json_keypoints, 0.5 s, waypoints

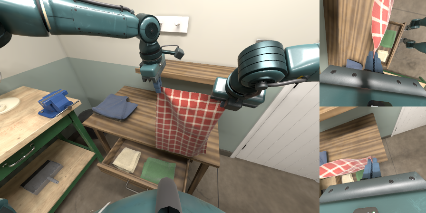R 435 -199 1189, 53 -20 -83, -35 -94 0, 2. L 514 29 1191, 14 -15 -98, -95 27 -17, 2. Base. Head 3 40. Camera 114 4 1439, 76 4 -64, 5 -100 0
{"right": {"points": [371.9, -175.2, 1287.7, 439.2, -188.5, 1188.6, 431.5, -209.2, 1188.7]}, "left": {"points": [497.4, 46.9, 1308.6, 503.4, 31.9, 1189.2, 524.1, 26.0, 1193.0]}, "base": [0.0, 0.0, 0.000], "head": [0.052, 0.700]}

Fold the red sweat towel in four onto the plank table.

{"right": {"points": [372.1, -175.1, 1288.0, 439.0, -189.5, 1188.9, 432.0, -208.2, 1188.9]}, "left": {"points": [497.4, 46.9, 1308.7, 504.1, 31.7, 1189.4, 523.2, 26.2, 1192.9]}, "base": [0.2, -0.1, 0.000]}
